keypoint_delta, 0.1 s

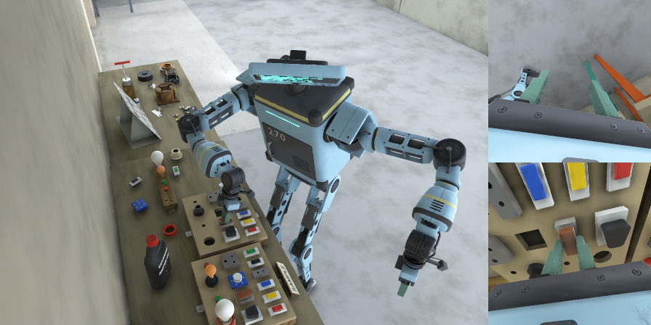R -100 1166 1084, -19 98 -7, 34 0 -94, 23. L 517 1150 755, 0 100 -1, -51 0 -86, 68. Base. Camera 1258, -1 63 78, 100 2 0

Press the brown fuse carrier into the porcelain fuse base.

R500515500509500480494500522 L500501500500499499500499499 B500500500
